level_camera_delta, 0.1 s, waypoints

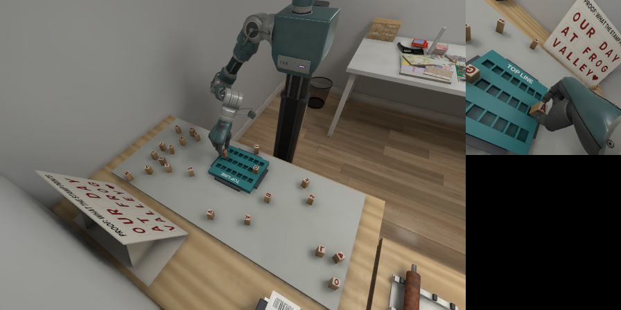R -66 672 635, 0 100 0, -54 0 -84, 7, tips 15 32 124, 16 62 125, 7 45 63, -10 42 56, -22 41 51. Base. Camera 1572, -3 74 67, 100 4 0

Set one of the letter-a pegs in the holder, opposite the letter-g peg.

R500501500500500500493t501511497i501490497m500500500r500502499l501499500 B500500500
